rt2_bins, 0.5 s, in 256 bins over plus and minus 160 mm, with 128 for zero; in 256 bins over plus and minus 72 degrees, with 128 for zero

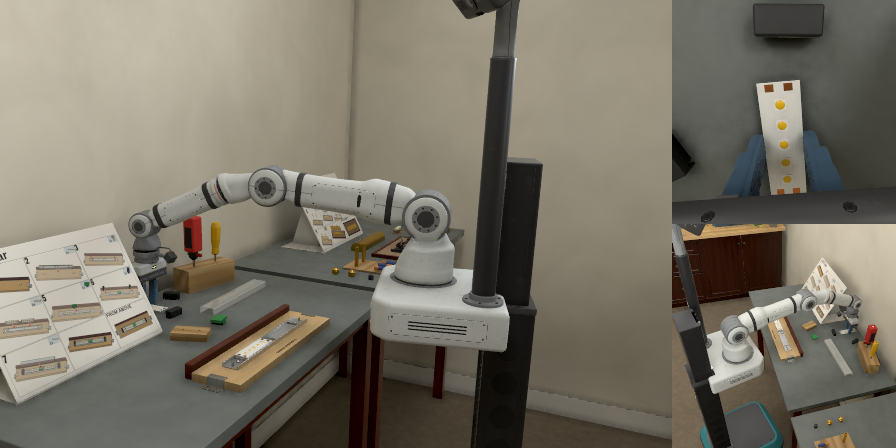R 808 -18 18, 0 0 -100, 21 98 0, 33. Base. Camera 35 1494 587, 16 -97 -20, -98 -17 3

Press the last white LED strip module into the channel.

0 92 134 172 128 128 149 255 128 128 128
